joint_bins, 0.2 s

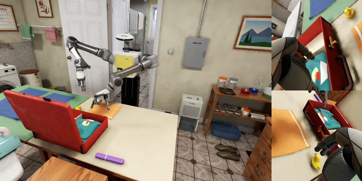R joints 108 78 -121 131 56 -28 57, 577 -209 985, 0 0 -100, 79 61 0, 85, tips 10 0 134, 25 102 136, 7 102 135, -11 43 71. L joints 95 46 -99 82 110 -29 -30, 795 99 963, 28 4 -96, -31 95 -5, 74, tips 9 10 133, 17 -113 134, 6 -47 80, -11 -44 72. Torso joints 682. Base. Camera 1567 609 1497, -87 -28 -40, -32 95 4

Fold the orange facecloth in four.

128 128 128 128 128 128 128 209 128 128 128 128 128 128 128 128 128 128 128 128 128 128 128 128 128 128 128 182 128 128 128 131 129 128 128 125 143 128 128 128 128 128 128 128
